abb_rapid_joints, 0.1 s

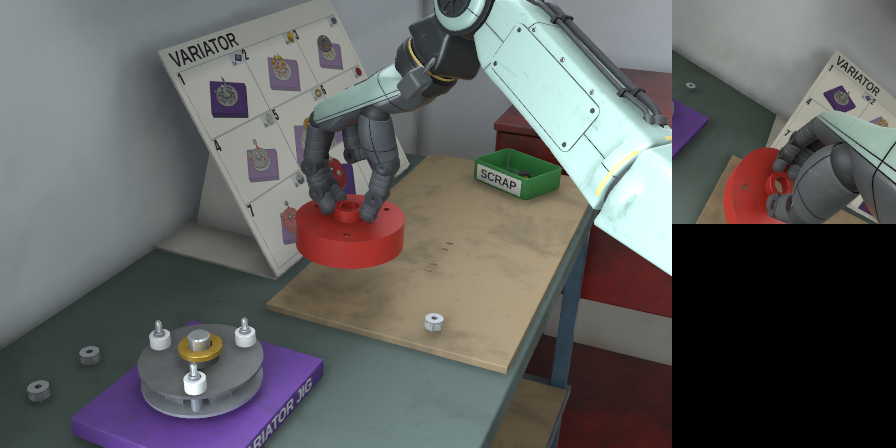R joints 33 15 100 17 -80 -24, 606 -250 926, 3 0 -100, 99 -11 3, 27, tips 19 33 148, 31 78 150, 7 80 149, -13 52 68. Torso joints 704. Camera 238 451 1278, 44 -79 -43, -88 -48 0
MoveAbsJ [32.9,15.5,100.4,16.5,-80.4,-24.0], vmax, fine, tool0;
g_MoveTo 27.0;
Set_thumb [19.2,33.2,148.5];
Set_index [30.7,78.5,149.7];
Set_middle [7.4,80.0,149.4];
Set_ring [-13.4,52.2,67.6];
Set_torso [703.5];

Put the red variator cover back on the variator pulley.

MoveAbsJ [29.5,15.3,105.1,15.6,-84.5,-21.6], vmax, fine, tool0;
g_MoveTo 12.5;
Set_thumb [21.5,55.1,141.6];
Set_index [29.0,67.4,146.7];
Set_middle [7.1,69.7,145.7];
Set_ring [-13.4,52.3,67.6];
